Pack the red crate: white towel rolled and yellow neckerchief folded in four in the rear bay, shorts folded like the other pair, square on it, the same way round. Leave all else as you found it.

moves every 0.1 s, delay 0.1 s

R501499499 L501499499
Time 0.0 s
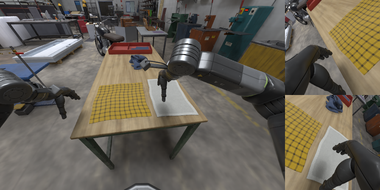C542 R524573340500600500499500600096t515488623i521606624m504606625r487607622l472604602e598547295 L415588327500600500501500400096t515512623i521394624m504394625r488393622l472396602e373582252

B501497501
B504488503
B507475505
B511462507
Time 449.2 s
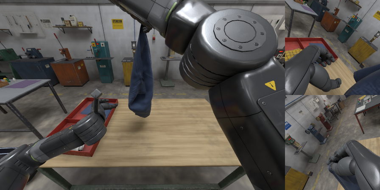C532 R502488388489534593599508508000t513547623i522550626m503550627r487547622l472549609e532508293 L459577351541541582590499455047t515484624i521422625m504423625r488422622l472420609e395594287

hold
hold
hold
hold
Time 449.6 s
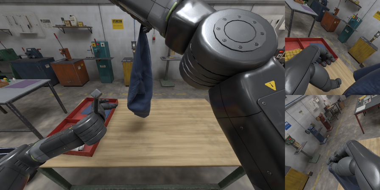C532 R502488388489534593599508508000t513547623i522550626m503550627r487547622l472549609e532508293 L459577351541541582590499455047t515484624i521422625m504423625r488422622l472420609e396594287

hold
hold
hold
hold
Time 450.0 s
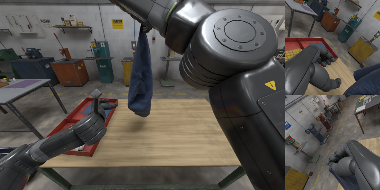C532 R502488388489534593599508508000t513547623i522550626m503550627r487547622l472549609e532508293 L459577351541541582590499455047t515484624i521422625m504423625r488422622l472420609e395594287

hold
hold
hold
hold
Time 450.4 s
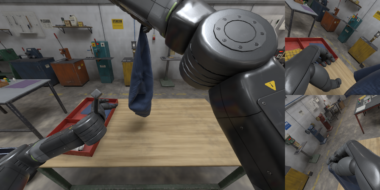C532 R502488388489534593599508508000t513547623i522550626m503550627r487547622l472549609e532508293 L459577351541541582590499455047t515484624i521422625m504423625r488422622l472420609e395594287

hold
hold
hold
hold
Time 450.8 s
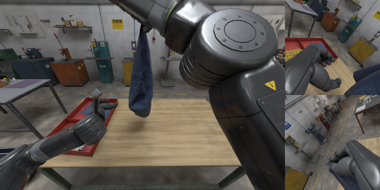C532 R502488388489534593599508508000t513547623i522550626m503550627r487547622l472549609e532508293 L459577351541541582590499455047t515484624i521422625m504423625r488422622l472420609e395594287

hold
hold
hold
hold
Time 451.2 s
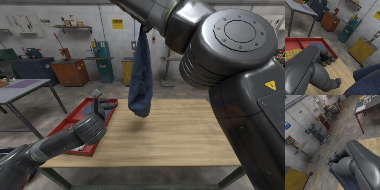C532 R502488388489534593599509508000t513547623i522550626m503550627r487547622l472549609e532508293 L459577351541541582590499455047t515484624i521422625m504423625r488422622l472420609e395594287

hold
hold
hold
hold
